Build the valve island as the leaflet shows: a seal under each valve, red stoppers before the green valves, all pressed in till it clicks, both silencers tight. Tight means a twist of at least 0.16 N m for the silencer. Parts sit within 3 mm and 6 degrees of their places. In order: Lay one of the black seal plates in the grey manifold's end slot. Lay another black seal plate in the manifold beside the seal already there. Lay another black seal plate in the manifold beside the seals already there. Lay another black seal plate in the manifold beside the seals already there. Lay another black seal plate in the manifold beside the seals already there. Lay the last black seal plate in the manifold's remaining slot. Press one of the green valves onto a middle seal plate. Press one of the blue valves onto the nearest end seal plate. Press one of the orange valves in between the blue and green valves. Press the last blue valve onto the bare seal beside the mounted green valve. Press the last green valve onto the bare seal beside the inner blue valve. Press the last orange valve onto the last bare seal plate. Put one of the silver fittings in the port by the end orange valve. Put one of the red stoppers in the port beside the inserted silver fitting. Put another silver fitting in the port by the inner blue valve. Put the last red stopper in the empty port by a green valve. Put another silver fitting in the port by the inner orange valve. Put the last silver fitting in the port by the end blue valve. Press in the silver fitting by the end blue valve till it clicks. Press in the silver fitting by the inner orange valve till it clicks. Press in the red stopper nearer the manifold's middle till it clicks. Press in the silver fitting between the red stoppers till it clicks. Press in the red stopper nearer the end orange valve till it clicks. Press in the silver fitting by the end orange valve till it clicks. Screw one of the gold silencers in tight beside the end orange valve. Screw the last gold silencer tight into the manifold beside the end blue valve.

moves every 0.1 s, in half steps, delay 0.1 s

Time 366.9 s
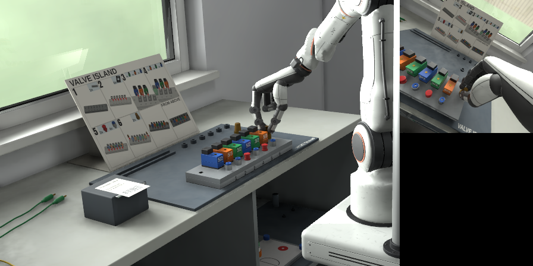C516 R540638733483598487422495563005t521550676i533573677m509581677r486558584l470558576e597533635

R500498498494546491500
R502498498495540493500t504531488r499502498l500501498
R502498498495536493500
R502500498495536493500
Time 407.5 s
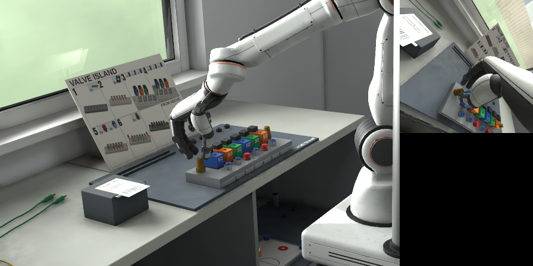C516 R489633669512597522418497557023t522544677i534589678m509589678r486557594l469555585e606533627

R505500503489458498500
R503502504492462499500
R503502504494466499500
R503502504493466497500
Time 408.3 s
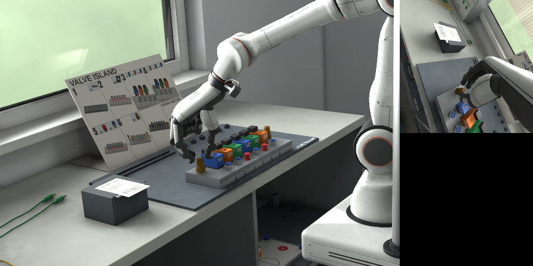C516 R489635669507599515400508500023t522544677i534589678m509589678r486557594l469555585e606533625

R503508504491462497500
R503510504491462497500
R501510504491460497500
R500508502493470497500t499506500i500495500m500495500
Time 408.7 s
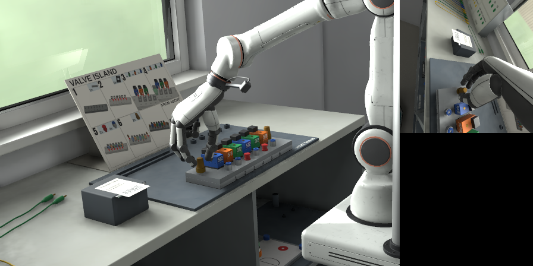C516 R490637669506599513404509474023t522544677i534589678m509589678r486557594l469555585e601533627

R500502502496486499500
Rt500506500i500495500m500494500
R502498500t500500499i500495500m500495500
Ri500495500m500495500
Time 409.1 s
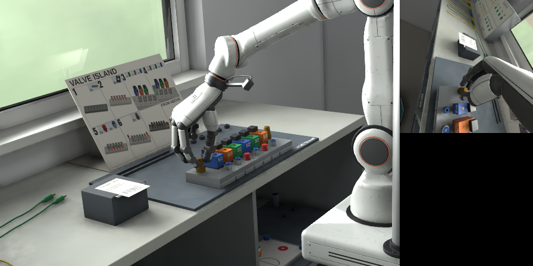C516 R490638670505599511407509464013t521548677i534583678m509583678r486557594l469555585e597533629

Ri500495500m500499500
Ri499495500m500500499
Ri499494500
Rt500504499i499499499m500496499
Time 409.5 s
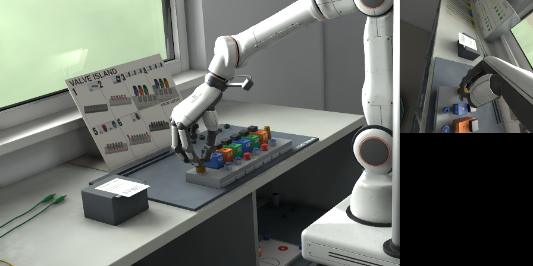C516 R489638669505599511407509464011t521547676i534577679m509582678r486557594l469555585e597533629

Rt501508498i499498498m499494498r500500496l501501497
Rt501511498i499497498m499493498l501501496
Rr500500496
R500498500502508502500i499495499r500500496l501501496
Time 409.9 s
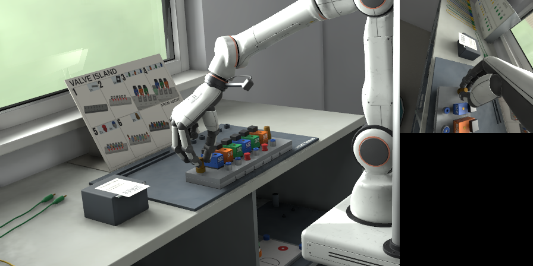C516 R490638669505599511407509464009t521549676i533577678m509580678r486557590l470556581e597533629

R500500500505524503500t501510497i499495498m500493497r500500496
R502500500507536503500r500501496l501501497
R502500500507538503500t501512496r500501496l500501497
R500502500507538503500t501512496i499495498m500492496r500501496l500501497
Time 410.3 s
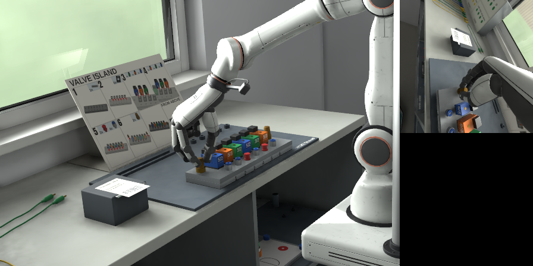C516 R489638669506599513402508483008t521549676i534576678m509580678r486558585l470557577e601533627

R502500500507538503500t501514496i499494498r500501496l500501497
R502500500507536505500l500501497
R502500498507534505500t501513496m499491496r499502498
R500500498507532503500
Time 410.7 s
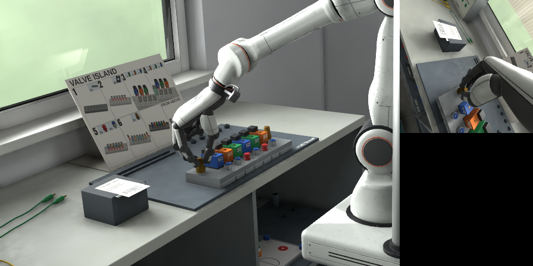C516 R489638669507599515401506511008t521550676i534576678m510581678r486559581l469559573e606533625

R500500498509532503500
R500500500509532504500r500501499
R500500500507532505500
R500502500507534503500
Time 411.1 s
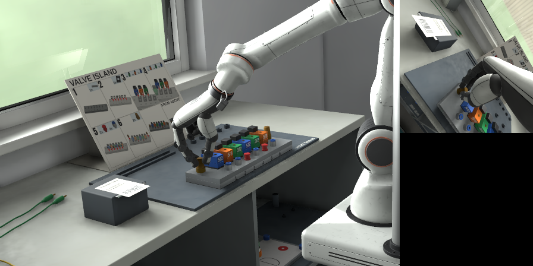C516 R489638669508598518406502535007t520549676i534575677m509581678r486560580l469559572e609534625

R500502500509540504500
R500500500511544506500
R500500500511546506500
R500502500511548506500
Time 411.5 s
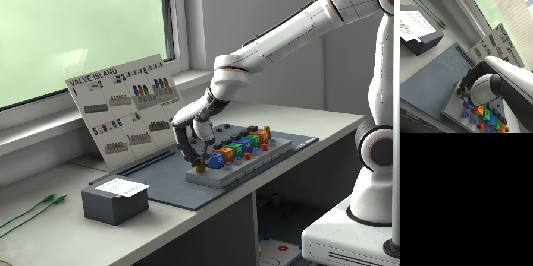C516 R489638669510597521421495561007t520550676i534575677m509581679r486561580l469559572e606533627

R500502500512560510500t504513496m499490495
R498500502515576514500
R498500502515588516500
R498502502516598520500
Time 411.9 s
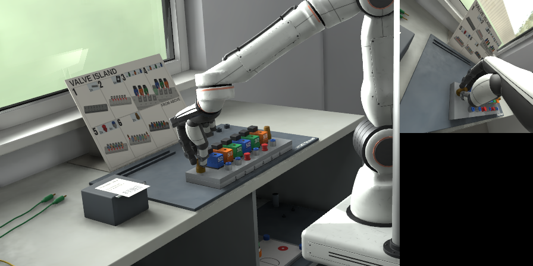C516 R489638670511596524460482590007t520550676i534575677m509581679r486561580l469559572e594533628

R499502504516604521500
R501502504514606522500
R501502504512608522500
R501502504512608522500
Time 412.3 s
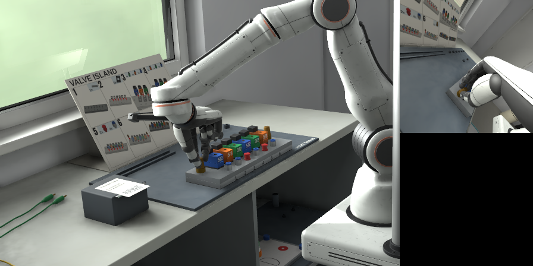C516 R488637670512596525537472588006t520550676i534575677m509581679r486561580l469559572e569538627

R503504504512606522500
R503504504513606524500
R505502503511606525500
R505502503507606525500
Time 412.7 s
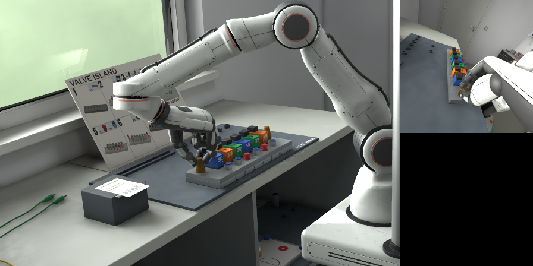C516 R489637671514596525592478531006t520550675i534575677m508581678r486561580l469559572e550548631

R505504503501604526500
R505502505495598527500
R505502505489596526500
R505502505486594525500
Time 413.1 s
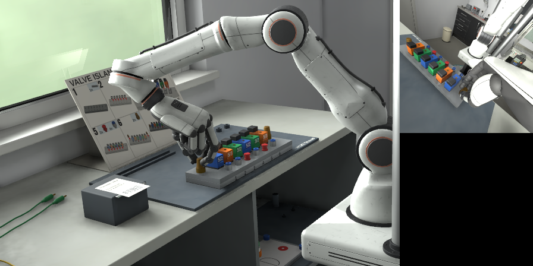C516 R489637671512598517590496457006t521550676i534574677m509581678r486561580l469559572e546552641

R505502505484590523500
R503502504487564519500
hold
hold
